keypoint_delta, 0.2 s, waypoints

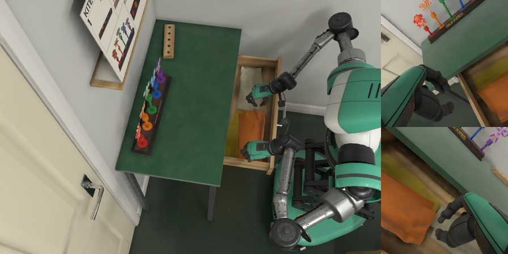R 283 1554 893, 2 100 0, -99 2 13, 20, tips 15 28 125, 20 52 124, 4 72 125, -10 41 66, -21 39 60. L 224 1448 594, -6 100 2, 98 7 -16, 24, tips 15 -27 124, 24 -66 125, 6 -66 125, -10 -40 66, -21 -39 60. Base. Camera 2293, -2 89 45, 100 2 0

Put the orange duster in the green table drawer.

R497496506498501500498500501t500500500i500500500m500500500l499500499 L497492492494500501503499498t500500500i500500500m500499500r500500500l500500500 B500500500
